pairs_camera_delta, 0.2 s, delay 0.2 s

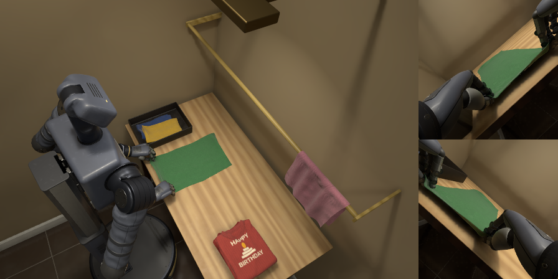R -207 257 1569, 27 30 91, 66 -75 4, 0, tips 15 41 124, 23 50 126, 4 47 126, -12 47 122, -28 49 109. L -307 109 1671, 39 46 80, -89 42 19, 0, tips 14 -39 125, 20 -51 126, 4 -48 126, -12 -47 122, -28 -49 110. Base. Camera 2248, 4 -59 -81

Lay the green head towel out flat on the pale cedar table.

R: position x=+4 y=-4 z=+0 rotation rx=+0.0 ry=-0.3 rz=-0.4 grip=+5 thumb thumb_x=+0 thumb_y=-4 thumb_z=+0 index index_x=-2 index_y=+7 index_z=+0 middle middle_x=+0 middle_y=+10 middle_z=+0 ring ring_x=+0 ring_y=+8 ring_z=+0 little little_x=+0 little_y=+9 little_z=+0 | L: position x=+5 y=-2 z=-1 rotation rx=+0.4 ry=-0.2 rz=+0.2 grip=+6 thumb thumb_x=+1 thumb_y=+2 thumb_z=-1 index index_x=+1 index_y=-6 index_z=+0 middle middle_x=+0 middle_y=-10 middle_z=+0 ring ring_x=+0 ring_y=-9 ring_z=+0 little little_x=+0 little_y=-9 little_z=+0
